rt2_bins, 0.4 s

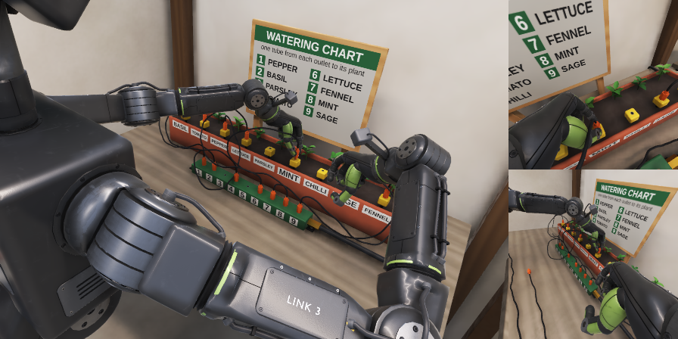R 467 -283 229, -21 40 -89, 82 56 6, 26, tips 16 18 107, 16 75 108, 6 44 74, -10 40 66, -22 39 59. L 685 -87 152, -5 -42 -91, -100 6 2, 0, tips 16 -37 124, 17 -59 125, 7 -45 63, -10 -42 56, -22 -42 51. Base. Camera -125 -467 664, 70 45 -56, 58 -81 8

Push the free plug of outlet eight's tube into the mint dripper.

0 128 128 128 128 128 128 185 128 128 128 128 128 128 128 128 128 128 128 128 128 128 128 128 128 125 127 129 128 255 128 128 128 128 128 128 128 128 128 128 128 128 128 128 128 128 128 128
